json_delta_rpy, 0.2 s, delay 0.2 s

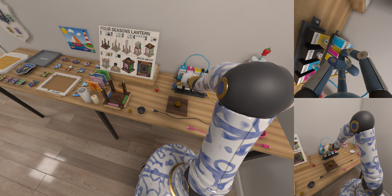R 622 87 130, 82 23 -53, 55 -3 83, 13, tips 0 29 102, 6 -1 142, -9 0 143. Base. Camera 12 171 628, 59 16 -79, 27 -96 0

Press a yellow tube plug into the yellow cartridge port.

{}
